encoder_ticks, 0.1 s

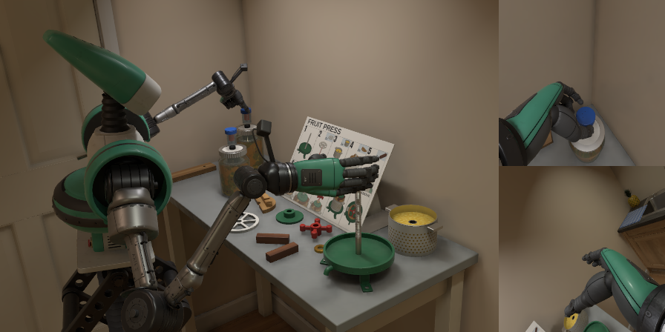R joints -3 46 48 129 -122 55 -93, 468 -426 412, 80 58 -15, 59 -81 7, 96, tips 15 -12 123, 21 106 124, 4 106 125, -13 107 122, -28 104 102. L joints 46 67 -18 82 25 -82 99, 555 645 255, 55 11 -83, 9 -99 -7, 32, tips 15 -14 125, 15 -78 126, 7 -44 66, -10 -41 59, -21 -40 53. Torso joints 280. Base. Camera 1 -1362 820, 25 90 -36, 95 -30 -8
2014,2577,2593,3513,665,2676,987,96,15,-12,123,21,106,124,4,106,125,-13,107,122,-28,104,102,2575,2811,1849,2977,2328,1114,3176,32,15,-14,125,15,-78,126,7,-44,66,-10,-41,59,-21,-40,53,280,0,0,2048

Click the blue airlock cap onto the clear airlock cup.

2014,2577,2593,3513,665,2676,987,96,15,-12,123,21,106,124,4,106,125,-13,107,122,-28,104,102,2726,2747,1794,2874,2310,1013,3051,34,15,-13,125,15,-79,126,7,-44,72,-10,-41,61,-21,-39,58,280,0,0,2048
